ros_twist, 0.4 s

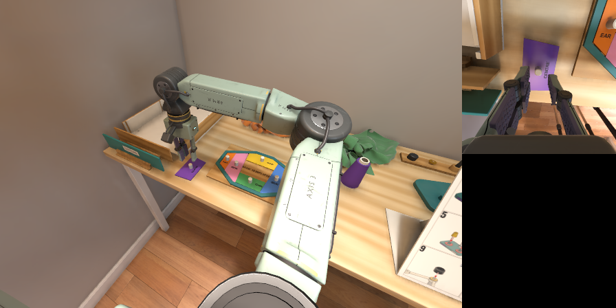R 607 321 70, -1 -1 -100, -1 -100 1, 27. Base. Camera 233 28 508, 68 25 -69, 34 -94 0

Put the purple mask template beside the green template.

twist: {linear: {x: 0.000, y: 0.001, z: -0.006}, angular: {x: 0.00, y: 0.00, z: 0.00}}
gripper: {position: 0.027}
cmd_vel: {linear: {x: 0.000, y: 0.000}, angular: {z: 0.000}}
